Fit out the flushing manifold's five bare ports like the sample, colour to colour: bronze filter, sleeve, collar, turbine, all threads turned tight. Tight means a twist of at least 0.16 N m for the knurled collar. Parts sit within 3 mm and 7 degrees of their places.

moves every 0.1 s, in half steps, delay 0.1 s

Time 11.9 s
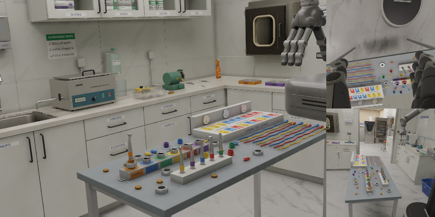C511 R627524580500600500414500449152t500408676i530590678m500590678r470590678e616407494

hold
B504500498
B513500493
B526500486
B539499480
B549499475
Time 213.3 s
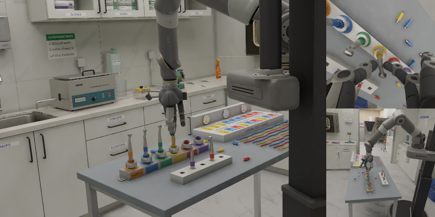C511 R504591622500600503517497598015t500479675i530600675m500517677r470597676e514452549

R500456500t500479501i500518487m500522501r500520487
R502446501497500501500i500511492r500515490e511472483
R503450499497498501500r500510492e512474485
R508460495498494499500i500513490m500503500r500506495
R529478479496482499500t500498500
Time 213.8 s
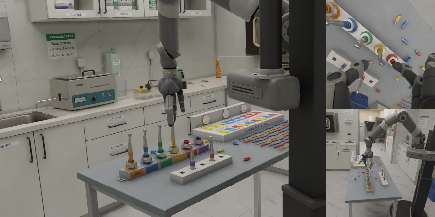C511 R505578621500600502516498599059t500458676i530614666m500540678r470621660e517444546

R550496463496468499500i500509492r500502498
R570508449498460499500r500501499
R581514440500454500500r500501499
R583518436500452500500i500504496
R582522438498452499500
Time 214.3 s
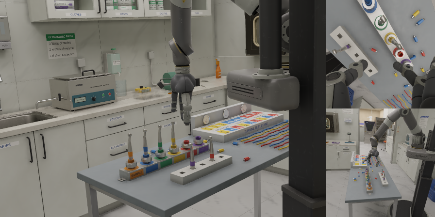C511 R522579609500600501481499598061t500457676i530621660m500541678r470624657e529431547

R579524441498452499500
R570524447500454500500e543478528
R550522463500464500500e529490525
R526520480499474497500e516500525
R509512493499486497500e507504515
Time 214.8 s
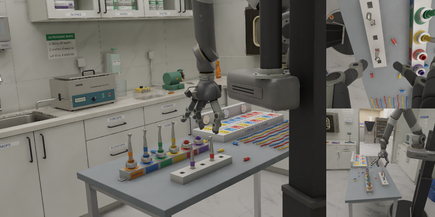C511 R539585595499600501443499582061t500457676i530622660m500541678r470624657e540426555

R503504499e501502504
R501500498e498502499
Re498502499
hold
hold
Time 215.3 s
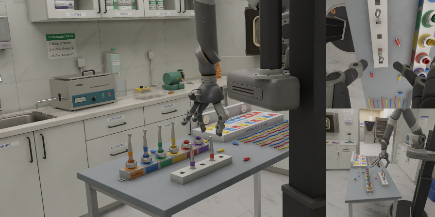C511 R540586595500600500440500580061t500457676i530622660m500541678r470624657e540426556

R499500502
hold
hold
hold
R500516500t500508500i500503497m500492500
R498534499t500512500m500488500
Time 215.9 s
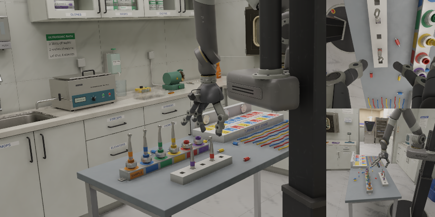C511 R540587595500600500440500580061t500457676i530622660m500541678r470624657e540427557

R498544499t500512500m500488500
R500546500t500512500m500488500
R501542498t500512500m500488500
R500532500t500512500m500488500
R500522500t500512500m500488500
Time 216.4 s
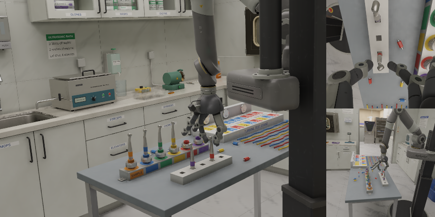C511 R540599595501600500440500580026t500473676i530621661m500523678r470624657e539435568

R502514501t500503499m500496499
R500506500t500509497i500501499m500487495r500496504
Rt500502500i500504496m500499500r500501500
Rt500508498i500502498m500489497r500497503
Rt500514495i500499500m500479491r500496504
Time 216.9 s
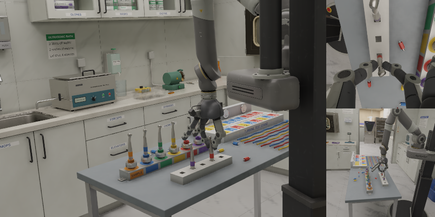C511 R540601595500600500440500580009t500482675i530620661m500514677r470624658e540436571

Rt500518492i500495504m500472485r500492507
Ri500494505m500474486r500491507
R500496500i500495503m500474487r500492506
R500490500t500516493i500496502m500475488r500492506
R501480498i500497502r500492505e496486477
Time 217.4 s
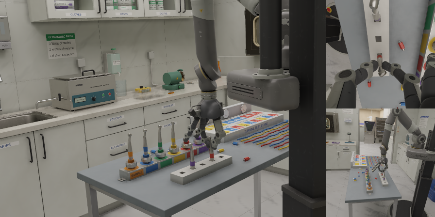C511 R540601595500600500440500580006t500483675i530610668m500512677r470613667e540435570

R501470498i500492504e495480466
R500458500i500492505m500476488r500497502e495472456
R499450502500502500500r500495503e495470449
R493456514500514500500i500494503e487480453
R486470527498530499500i500497502r500497501e478498462
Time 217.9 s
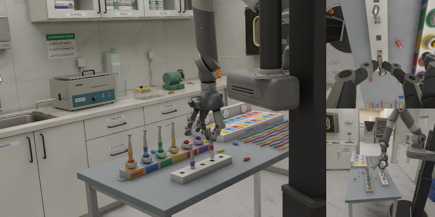C511 R539590595500600500442499581006t500483675i530602673m500512677r470605672e539429558

R477478545498556499500i500498501r500498501e460516469
R471482557500580500500i500498501r500498501e447528470
R467482562500592500500i500499500r500496502
R466484564501596498500
R467486567501596498500i500499500
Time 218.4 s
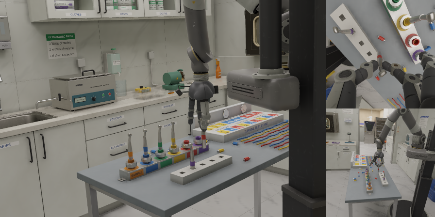C511 R532584609500600499506501600006t500483675i530598675m500512677r470600675e525437551

R465486566502596501500
R465486566502598501500i500497501r500498501
R466488564502596501500e455564496
R470492559502594501500e460566500
R473496550502588501500e467560503
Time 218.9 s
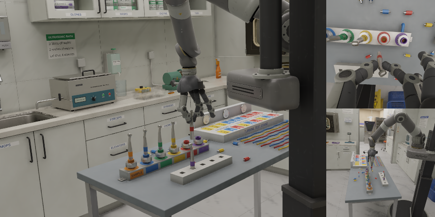C511 R523581627500600500584500555006t500483675i530595676m500512677r470597676e512454549

R483502536502566501500
R490508522502542501500
R497506509500522500500
hold
R502500501
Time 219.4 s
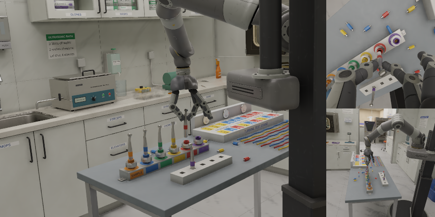C511 R519581634501600500599499511006t500483675i530595676m500512677r470597676e509461550

R500500500502498501500
R500500500
hold
hold
hold
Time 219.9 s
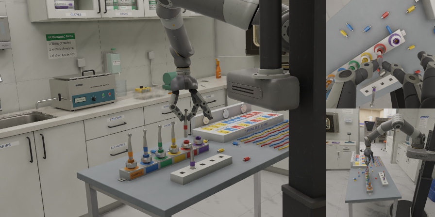C511 R519581634500600500599500512006t500483675i530595676m500512677r470597676e509461550

R498508499501502496500
R496514499502502494500
R496518499502502494500
R498518499
R501522498
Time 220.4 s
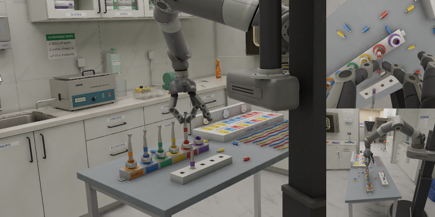C511 R518585634504600501599496511006t500483675i530595676m500512677r470597676e507465549

R503522499
R502522501
R500520500
R500516500
R500510500
